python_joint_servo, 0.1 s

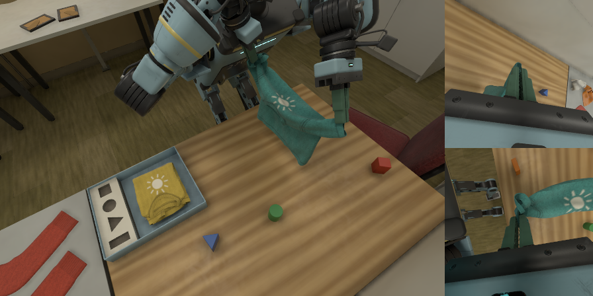R joints 143 46 -53 117 128 -103 -5, 362 -158 1078, 2 36 -93, 100 3 4, 4. L joints 151 -4 -85 62 77 -73 -100, 655 -122 1072, 66 -26 -70, 2 -93 37, 3. Torso joints 255. Base. Camera 814 -499 1456, -51 24 -83, 51 86 -6
right.servo_j([2.503, 0.800, -0.932, 2.034, 2.240, -1.803, -0.086])
right.gripper.move(0.004)
left.servo_j([2.635, -0.070, -1.475, 1.076, 1.348, -1.278, -1.747])
left.gripper.move(0.003)
torso.move(0.255)
base.move(0.000, 0.000, 0.000)

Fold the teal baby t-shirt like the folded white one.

right.servo_j([2.484, 0.786, -0.916, 2.036, 2.241, -1.791, -0.136])
right.gripper.move(0.007)
left.servo_j([2.632, -0.113, -1.473, 1.023, 1.345, -1.265, -1.817])
left.gripper.move(0.000)
